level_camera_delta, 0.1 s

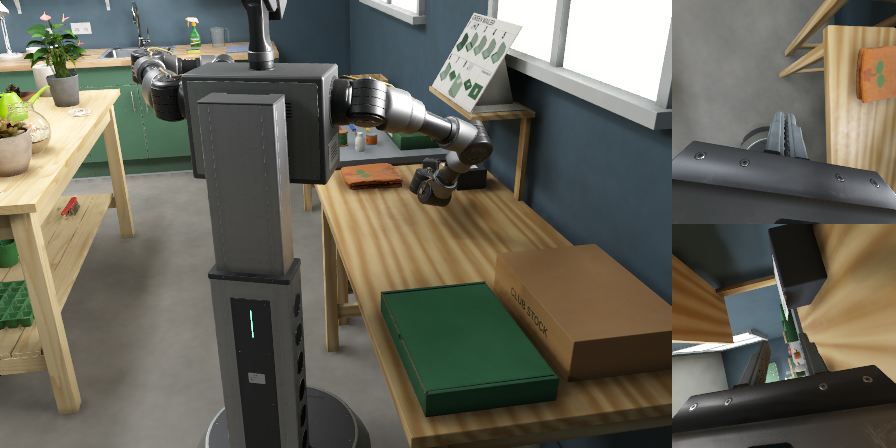R 334 740 2098, 35 13 93, -4 99 -12, 41. L -300 635 2133, 24 93 27, 96 -20 -17, 3. Base. Camera 1658, -1 41 91, 100 2 0

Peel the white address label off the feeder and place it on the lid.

R521514512503504499500 L500501500500500500503 B500500500
